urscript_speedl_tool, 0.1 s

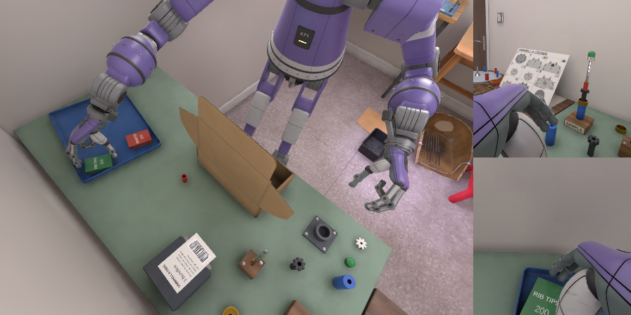R -363 651 371, 12 94 -32, -94 0 -35, 86, tips 15 -3 125, 24 97 126, 6 97 126, -10 40 66. L 375 512 229, -63 71 -33, -22 24 94, 54, tips 15 -12 124, 24 -81 125, 7 -81 126, -10 -40 66. Base. Camera 686, 9 85 52, 99 -11 0

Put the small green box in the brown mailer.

speedl(in_tool([-0.010, 0.000, 0.035, 0.00, 0.00, 0.00]), a=5) # right
rq_move(26) # right
set_thumb([0.000, 0.000, 0.000]) # right
set_index([0.000, 0.000, 0.000]) # right
set_middle([0.000, 0.000, 0.000]) # right
set_ring([0.000, 0.000, 0.000]) # right
speedl(in_tool([0.000, 0.000, 0.000, 0.00, 0.00, 0.00]), a=5) # left
rq_move(112) # left
set_thumb([0.000, 0.000, 0.000]) # left
set_index([0.000, 0.000, 0.000]) # left
set_middle([0.000, 0.000, 0.000]) # left
set_ring([0.000, 0.000, 0.000]) # left
set_base([0.000, 0.000, 0.00])
